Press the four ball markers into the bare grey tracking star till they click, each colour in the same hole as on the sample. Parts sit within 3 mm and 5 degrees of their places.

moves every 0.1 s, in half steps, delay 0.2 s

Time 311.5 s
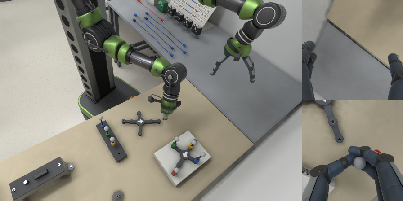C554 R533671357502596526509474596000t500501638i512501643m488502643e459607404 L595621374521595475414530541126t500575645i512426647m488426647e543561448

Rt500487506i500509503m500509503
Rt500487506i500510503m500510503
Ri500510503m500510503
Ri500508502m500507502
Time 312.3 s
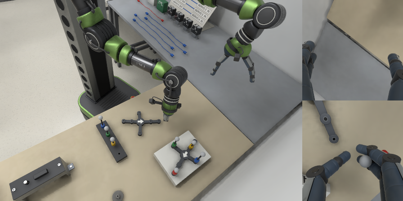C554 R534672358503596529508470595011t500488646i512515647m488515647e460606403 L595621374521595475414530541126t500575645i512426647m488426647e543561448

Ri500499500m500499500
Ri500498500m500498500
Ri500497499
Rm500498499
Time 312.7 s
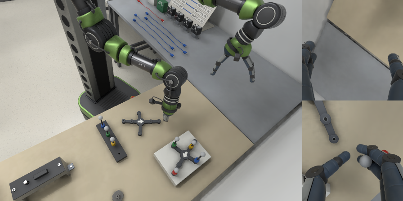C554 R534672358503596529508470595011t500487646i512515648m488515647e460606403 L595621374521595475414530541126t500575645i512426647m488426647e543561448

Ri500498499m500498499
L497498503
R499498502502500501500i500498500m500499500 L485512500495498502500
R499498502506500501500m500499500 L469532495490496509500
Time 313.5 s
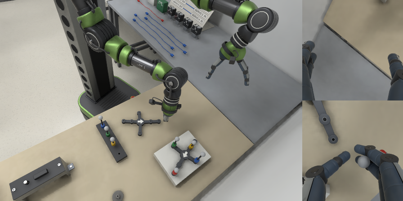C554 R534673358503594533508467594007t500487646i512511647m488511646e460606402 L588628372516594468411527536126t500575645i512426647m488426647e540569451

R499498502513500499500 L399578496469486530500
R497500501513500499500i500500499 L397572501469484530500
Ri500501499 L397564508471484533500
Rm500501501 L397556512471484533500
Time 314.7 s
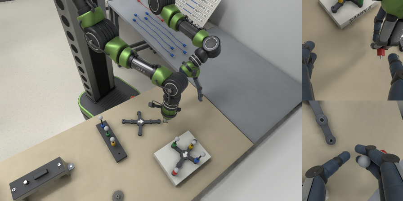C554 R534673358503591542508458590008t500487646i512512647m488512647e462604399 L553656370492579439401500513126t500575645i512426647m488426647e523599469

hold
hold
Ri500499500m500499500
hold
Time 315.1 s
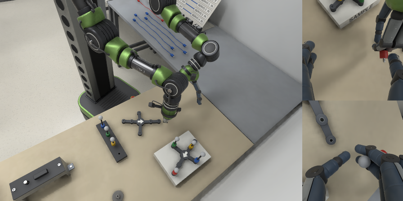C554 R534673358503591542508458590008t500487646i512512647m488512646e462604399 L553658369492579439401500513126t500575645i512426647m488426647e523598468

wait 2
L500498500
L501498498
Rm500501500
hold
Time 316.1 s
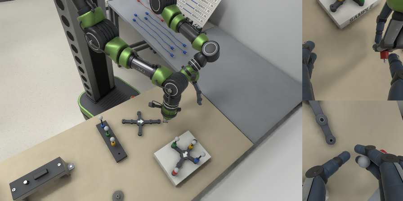C554 R534673358503591542508458590008t500487646i512512647m488512646e462604399 L553658368492579439401500513126t500575645i512426647m488426647e524597468

Ri500501500 L499524497
L500522500
L498522504
L499520506
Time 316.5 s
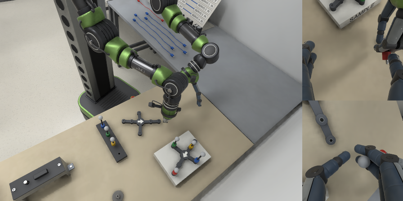C554 R534673358503591542508458590008t500487646i512512647m488512647e462604399 L554661367492579439401500513126t500575645i512426647m488426647e525596466

L499520508
Rm500501500 L499518508
hold
Rm500501499
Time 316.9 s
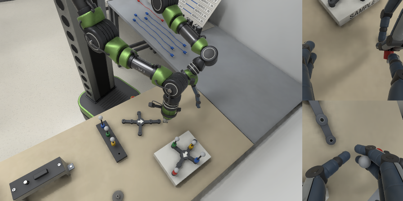C554 R534673358503591542508458590008t500487646i512512647m488512647e462604399 L554665368492579439401500513126t500575645i512426647m488426647e525595466

L499500502
hold
hold
hold
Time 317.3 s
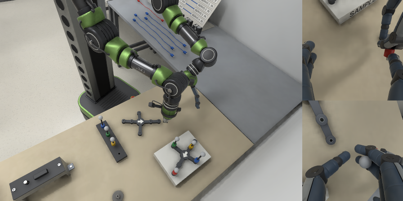C554 R534673358503591542508458590008t500487646i512512647m488512646e462604399 L554666368492579439401500513126t500575645i512426647m488426647e525595466

L498494499
L499490497
Rm500500501 L498490495
L497492492
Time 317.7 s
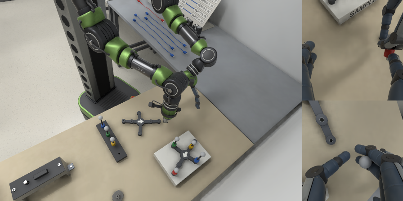C554 R534673358503591542508458590008t500487646i512512647m488512646e462604399 L554666368492579439401500513126t500575645i512426647m488426647e525595465

L496500494
L498504495
Ri500499500 L497510497
L497508497
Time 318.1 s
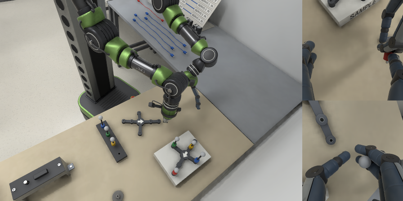C554 R534673358503591542508458590008t500487646i512512647m488512647e462604399 L554666366492579439401500513126t500575645i512426647m488426647e526594464

L498506499
hold
hold
hold
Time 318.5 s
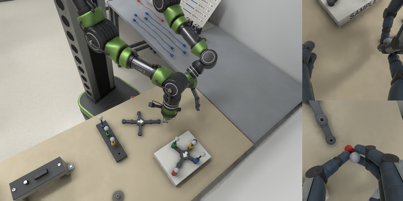C554 R534673358503591542508458590008t500487646i512512647m488512647e462604399 L554667366492579439401500513126t500575645i512426647m488426647e527592463

hold
hold
hold
L497498503
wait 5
L499500513
L499500522
L500488539
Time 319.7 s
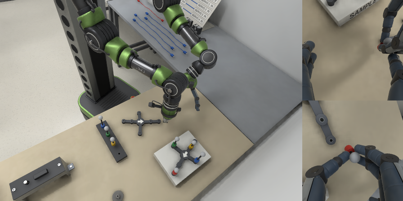C554 R534673358503591542508458590008t500487646i512512647m488512647e462604399 L553667366492579439401500513126t500575645i512426647m488426647e526593463

L504470547
R496494500494500499500 L519458537505504493500
R491488496487500501500 L541448516510510487500
R486484492480500500500 L567436496518516477500
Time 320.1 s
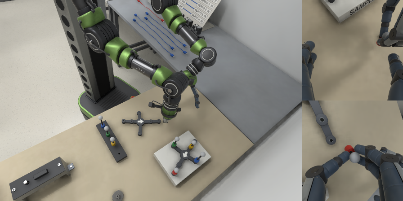C554 R534673358503591542508458590008t500487646i512512647m488512647e462604399 L554665371492579439401500513126t500575645i512426647m488426647e524598469

R483480488475500502500 L586422487523520471500
R481480488472500503500 L597408487527520468500
R482476486471500503500 L601400493529518467500
R480476487471500503500 L600392501529516469500
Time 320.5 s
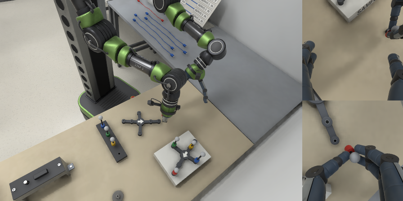C554 R532670356503595532508468594008t500487646i512512647m488512647e458607403 L565655371497585447403511523126t500575645i512426647m488426647e531589462

R481476488471500503500 L595388508529512469500
R481478489472500503500 L590386513530510471500
R484482491475500502500 L585386515529508473500
R489488495 L572396516526506476500
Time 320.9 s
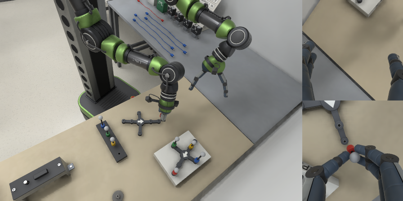C554 R529667353501599516509484598008t500487646i512512647m488512647e455609407 L581639371508592461409523533126t500575645i512426647m488426647e538574453

L556412516521504481500
L534442512514502487500
L518468510
hold
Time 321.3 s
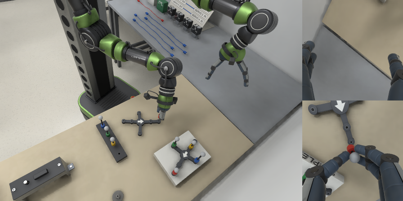C554 R527665352501600507509493599008t500487646i512512647m488512647e453610409 L593623373519594473413529540126t500575645i512426647m488426647e543561448

hold
R499498502
hold
hold
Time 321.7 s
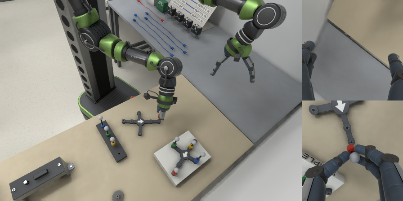C554 R527665352501600507509493599008t500487646i512512647m488512647e453610409 L595621374521595475414530541126t500575645i512426647m488426647e543560448

hold
L496498505
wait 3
R497520501514500493500
R496538498525500487500
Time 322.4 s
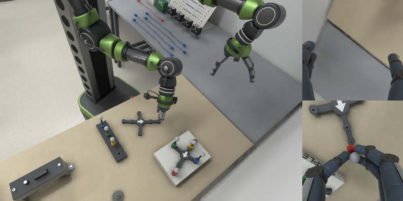C554 R527665352501600507509493599008t500487646i512512647m488512647e453610409 L595621374521595475414530541126t500575645i512426647m488426647e543561448

R496538498524500489500
hold
hold
hold
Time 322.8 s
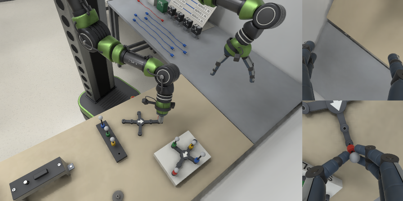C554 R527670352506598519508481598008t500487646i512512647m488512647e453610406 L595621374521595475414530541126t500575645i512426647m488426647e543561448

hold
R497506501
R497512501
R498518499
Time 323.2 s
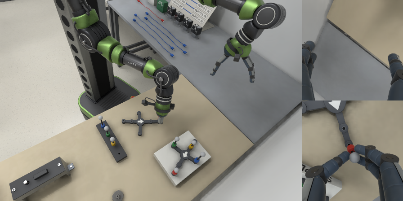C554 R527671352506598519508480598008t500487646i512512647m488512647e453610406 L595621374521595475414530541126t500575645i512426647m488426647e543561448

R498518499
R499518502
R499518502
R499514502
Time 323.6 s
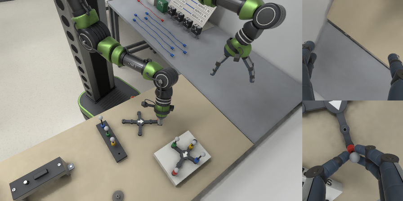C554 R527674351506598519508480598008t500487646i512512647m488512647e453610406 L595621374521595475414530541126t500575645i512426647m488426647e543561448

hold
hold
hold
hold
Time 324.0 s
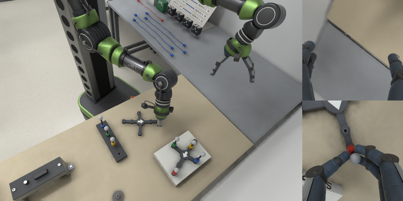C554 R527676351506598519508480598008t500487646i512512647m488512647e453610406 L595621374521595475414530541126t500575645i512426647m488426647e543561448

Rt500492500i500508500m500508500
R499500502t500489500i500511500m500510500
R499502502
R499504502
R498506504495500502500
R500508504489500504500
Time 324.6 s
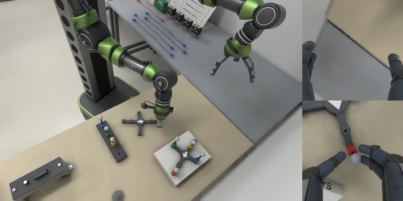C554 R527677351506598519508480598027t500477646i512521647m488521647e453610406 L595621374521595475414530541126t500575645i512426647m488426647e543561448

R500512504483500508500
R500512504483500508500t500504500i500496500m500495500
R500510504488500508500t500505500i500495500m500494500
R499506502t500505500i500495500m500494500
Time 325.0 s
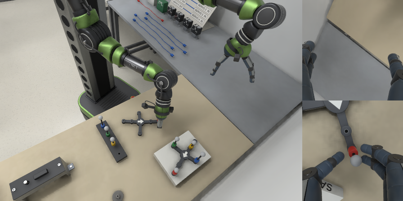C554 R527678352503599514508486599029t500476646i512522647m488522647e453610407 L595621374521595475414530541126t500575645i512426647m488426647e543561448

R499504502t500505500i500495500m500494500
Rt500505500i500495500m500494500
Rt500505500i500495500m500494500
Rt500505500i500495500m500493499
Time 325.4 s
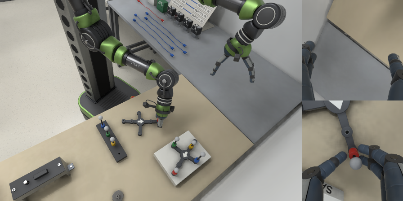C554 R527680352501600510509490599016t500482646i512516647m488515647e454610407 L595621374521595475414530541126t500575645i512426647m488426647e543561448

Rt500501500i500495500m500498499
Ri500494500m500499499
Rt500508497i500495498m500493497
Rt500519491i500488494m500484493
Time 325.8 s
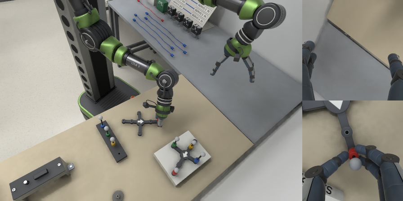C554 R527680352501600510509490599010t500485646i512512647m488512647e454610407 L595621374521595475414530541126t500575645i512426647m488426647e543561448

Rt500525487i500484491m500480491
Rt500523488
hold
hold
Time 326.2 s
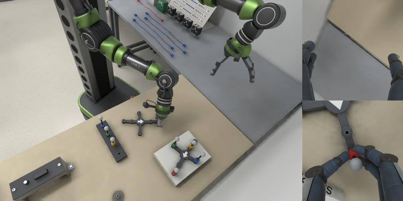C554 R527680352501600510509490599006t500488644i512510646m488510647e454610407 L595621374521595475414530541126t500575645i512426647m488426647e543561448

R499500502t500520490i500485493
R499504502t500519491m500482492
R499508502i500486494m500483493
R499512502t500518492
R499518502t500519491i500485493m500483492
